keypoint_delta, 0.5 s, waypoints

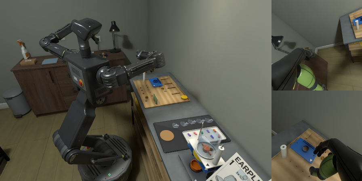R 102 631 1281, -10 98 19, 92 1 40, 38, tips 15 20 124, 23 73 125, 6 73 125, -10 40 66, -22 39 59. L -428 431 1478, 0 100 0, -73 0 -68, 96, tips 15 12 123, 21 -106 124, 4 -106 125, -13 -107 122, -28 -104 102. Base. Camera 815, -1 55 84, 100 3 0

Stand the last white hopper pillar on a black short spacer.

R467539624502500505490498509t500500500m500500500r500500500l500500500 L500500500500500500500500500 B500500500
